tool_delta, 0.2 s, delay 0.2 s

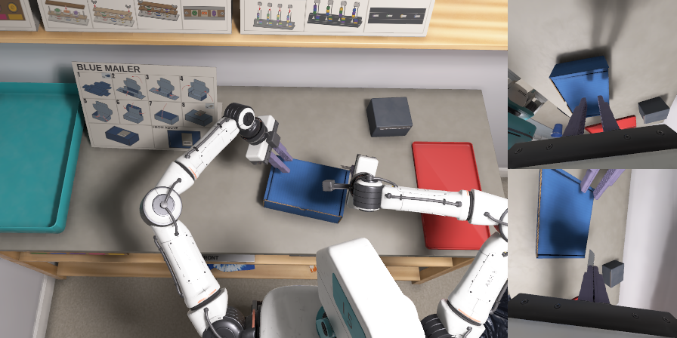R 291 1128 468, 12 82 56, 17 -58 80, 0. L 104 1186 512, 51 85 -13, 25 0 97, 27. Base. Camera 2127, 1 92 39, 100 -1 0

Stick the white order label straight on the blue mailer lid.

R575483498500499502501 L501500500 B500500500
